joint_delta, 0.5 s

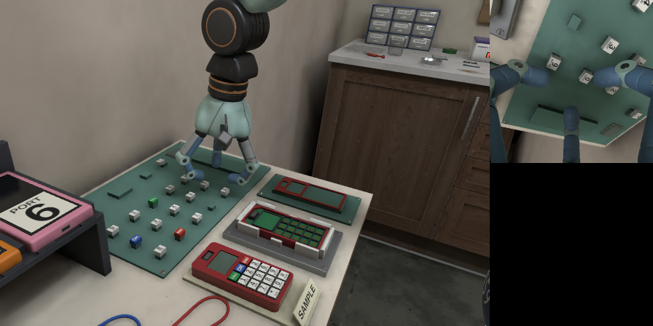R joints 7 35 105 3 27 -6, 498 -58 31, 10 0 -99, 99 -6 10, 48, tips 0 -31 133, 28 16 133, -28 16 133. Torso joints 280. Base. Camera 252 431 345, 33 -82 -46, -92 -40 6

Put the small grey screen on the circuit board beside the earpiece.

R549655160494723479501t500500500i500500500m500500500 B500500500
